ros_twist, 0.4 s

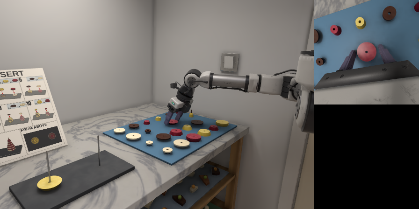R 818 -191 27, 43 3 -90, 6 -100 -1, 67. Base. Camera 174 530 352, 70 -67 -25, -69 -72 2

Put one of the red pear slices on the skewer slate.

twist: {linear: {x: 0.000, y: -0.001, z: -0.002}, angular: {x: 0.00, y: 0.00, z: 0.00}}
gripper: {position: 0.043}
cmd_vel: {linear: {x: 0.000, y: 0.000}, angular: {z: 0.000}}
